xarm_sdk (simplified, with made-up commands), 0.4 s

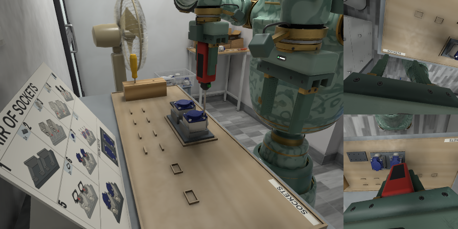R 428 67 1073, 0 0 -100, -20 98 0, 42. L 409 340 1051, 0 -1 -100, 1 -100 1, 62. Base. Camera 699 623 1236, -26 -86 -44, -95 30 -2
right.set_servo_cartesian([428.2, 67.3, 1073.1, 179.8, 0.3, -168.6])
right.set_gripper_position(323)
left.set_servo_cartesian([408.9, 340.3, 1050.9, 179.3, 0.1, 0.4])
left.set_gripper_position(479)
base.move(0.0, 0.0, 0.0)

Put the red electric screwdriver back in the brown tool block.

right.set_servo_cartesian([428.1, 67.4, 1078.7, 179.8, 0.3, -173.1])
right.set_gripper_position(247)
left.set_servo_cartesian([408.8, 340.2, 1050.6, 179.3, 0.1, 0.4])
